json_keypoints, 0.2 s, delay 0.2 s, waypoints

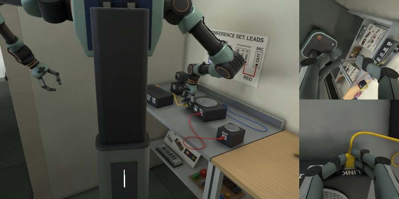R 340 -417 48, 16 6 -99, 94 30 17, 8, tips 0 -13 144, 12 11 145, -12 15 147. L 375 348 178, 13 -57 -81, 59 -62 52, 30, tips 0 24 146, 12 -23 147, -12 -23 147. Base. Camera -876 32 608, 91 -16 -39, -16 -99 3
{"right": {"points": [320.9, -424.1, 166.5, 326.8, -421.0, 45.9, 353.5, -412.4, 50.7], "thumb": [0.0, -12.6, 143.5], "index": [11.5, 10.6, 145.4], "middle": [-11.5, 15.3, 146.5]}, "left": {"points": [359.2, 416.0, 275.1, 389.1, 332.5, 190.6, 360.0, 363.1, 164.6], "thumb": [0.0, 23.9, 145.6], "index": [11.5, -22.8, 146.8], "middle": [-11.5, -22.8, 146.8]}, "base": [0.0, 0.0, 0.000]}

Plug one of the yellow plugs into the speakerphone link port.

{"right": {"points": [317.2, -428.8, 165.8, 329.2, -424.7, 46.1, 347.8, -418.3, 49.8], "thumb": [0.0, 7.7, 132.9], "index": [11.5, -5.2, 138.2], "middle": [-11.5, -3.7, 138.2]}, "left": {"points": [358.3, 414.6, 276.0, 388.2, 331.5, 191.1, 359.2, 362.1, 165.3], "thumb": [0.0, 24.4, 146.0], "index": [11.5, -23.1, 146.9], "middle": [-11.5, -23.1, 146.9]}, "base": [0.3, 0.0, 0.000]}
